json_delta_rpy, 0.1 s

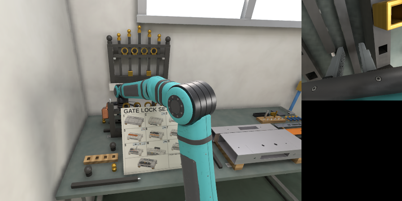R 713 76 32, -23 8 -97, -91 33 24, 29. Base. Camera -70 323 615, 78 -44 -44, -47 -88 3

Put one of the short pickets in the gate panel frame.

{"arm": {"position": {"x": -0.6, "y": 0.2, "z": -2.0}}}
